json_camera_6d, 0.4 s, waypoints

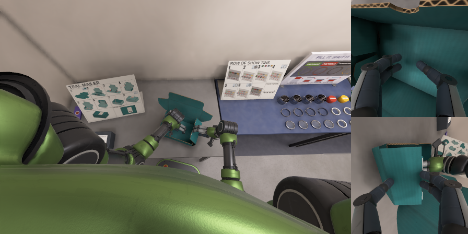R 136 93 900, -73 2 69, -60 -49 -63, 54, tips 0 -42 145, 12 29 146, -12 28 145. L 32 96 1015, 40 47 79, -86 -11 50, 30, tips 0 23 144, 12 -25 147, -12 -24 146. Base. Camera 1001, 0 -39 -92
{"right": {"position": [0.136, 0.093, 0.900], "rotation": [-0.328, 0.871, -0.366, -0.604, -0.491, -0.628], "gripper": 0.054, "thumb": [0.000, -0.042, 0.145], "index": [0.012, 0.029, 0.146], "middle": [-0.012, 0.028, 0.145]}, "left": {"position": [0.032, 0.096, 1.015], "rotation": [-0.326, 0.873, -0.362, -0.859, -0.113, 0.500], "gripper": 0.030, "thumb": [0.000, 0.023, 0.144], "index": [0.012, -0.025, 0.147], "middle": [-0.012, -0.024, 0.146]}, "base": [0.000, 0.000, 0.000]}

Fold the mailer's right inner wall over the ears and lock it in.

{"right": {"position": [0.200, 0.112, 0.858], "rotation": [-0.324, 0.875, -0.361, -0.607, -0.484, -0.630], "gripper": 0.056, "thumb": [0.000, -0.037, 0.146], "index": [0.012, 0.037, 0.146], "middle": [-0.012, 0.036, 0.147]}, "left": {"position": [0.033, 0.104, 1.026], "rotation": [-0.327, 0.873, -0.362, -0.849, -0.104, 0.518], "gripper": 0.054, "thumb": [0.000, 0.047, 0.149], "index": [0.012, -0.024, 0.147], "middle": [-0.012, -0.023, 0.146]}, "base": [0.000, 0.000, -0.001]}
